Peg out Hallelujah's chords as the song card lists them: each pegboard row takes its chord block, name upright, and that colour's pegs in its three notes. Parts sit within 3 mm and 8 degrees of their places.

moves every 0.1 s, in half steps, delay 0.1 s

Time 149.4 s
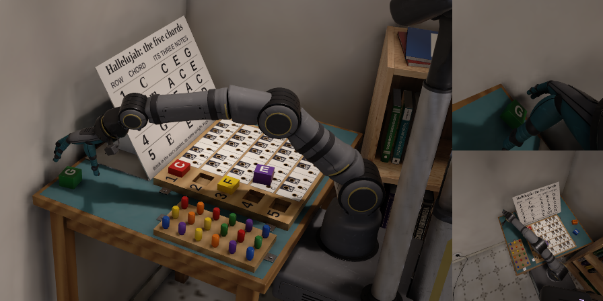C532 R427719572482598505406481527081t513489603i520589604m505590605e538669557

R504536508
R503544507
R501540503
R502530501t500503501i500494501m500497500
R500518500t500505501i500491501m500495500
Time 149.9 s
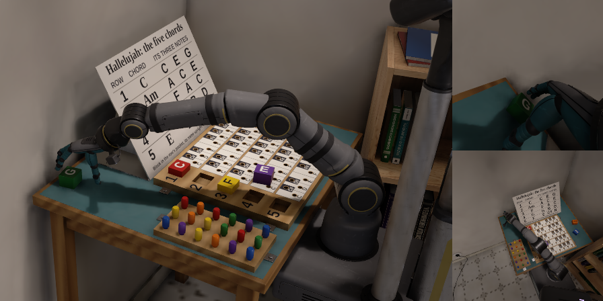C532 R427726573482598505406481527081t513489603i520589604m505590605e538669557

R502510501i500491501m500495500
R504504501499500497500t500505501i500499501m500495500
R510500500498500496500t499506500i500502500m500495500
R514496497497500493500m500495500
R517496497497500493500t500505500m500495500
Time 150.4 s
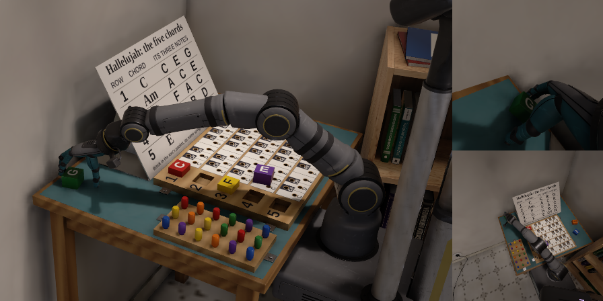C532 R428728573483598505405482527073t513497605i520583605m505582605e537670557

R517494497497500493500t500505500m500495500
R516496498497500493500t500505500m500495500
R514496497498500492500t500505500m500495500
R514496497498500492500t500505500m500495500
R514496497498500492500t500505500m500495500
